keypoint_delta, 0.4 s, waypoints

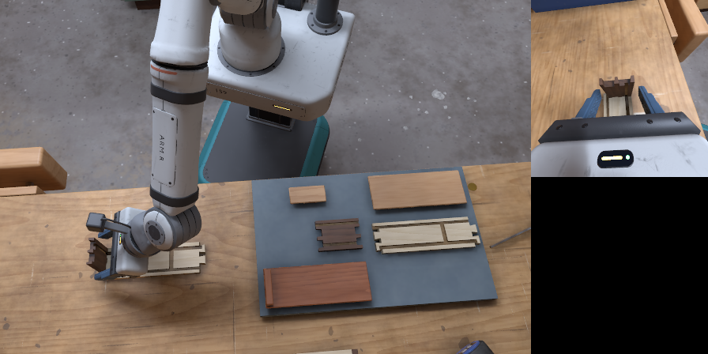R -303 822 206, -70 71 -5, -6 0 100, 68. Camera 869, 0 91 41, 100 0 0

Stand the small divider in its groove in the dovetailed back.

R505495500501500500501500500
